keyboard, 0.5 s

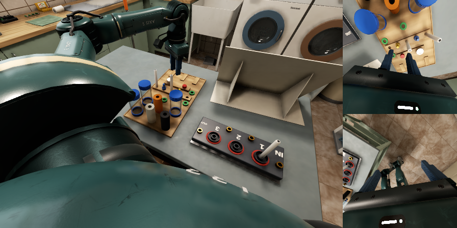R 444 225 -140, 2 100 0, 31 -1 -95, 110. L 18 350 557, 0 100 -1, -46 1 89, 35. Base. Head 50 49. Camera 519, 0 76 65, 100 0 0

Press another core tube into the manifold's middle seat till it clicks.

L> a14 f19 w21 q3
